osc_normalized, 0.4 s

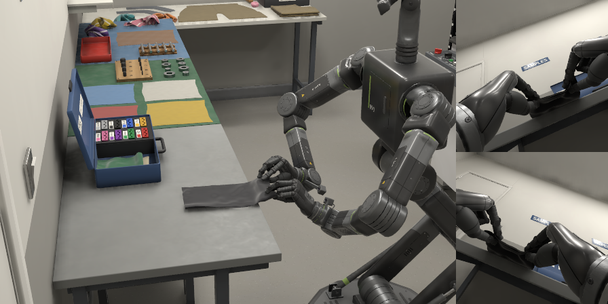R 433 -36 882, 91 39 -11, 11 2 99, 0, tips 14 36 125, 24 48 125, 4 47 126, -10 43 56, -22 42 51. L 436 60 884, 91 -40 -10, -10 2 -99, 0, tips 15 -36 125, 24 -48 125, 8 -48 126, -10 -42 56, -22 -42 51. Base. Camera 871 1625 1808, -17 -88 -44, -98 20 -1

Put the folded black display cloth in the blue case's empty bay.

[0.109, -0.002, 0.183, -0.072, 0.255, 0.003, 1.00, 0.000, 0.000, 0.000, 0.000, 0.000, 0.000, 0.000, 0.000, 0.000, 0.000, 0.000, 0.000, 0.000, 0.000, 0.000, 0.108, 0.000, 0.185, 0.078, 0.263, 0.004, 1.00, 0.000, 0.000, 0.000, 0.000, 0.000, 0.000, 0.000, 0.000, 0.000, 0.002, -0.007, -0.001, 0.000, 0.000, 0.000, 0.000, 0.000, 0.000]
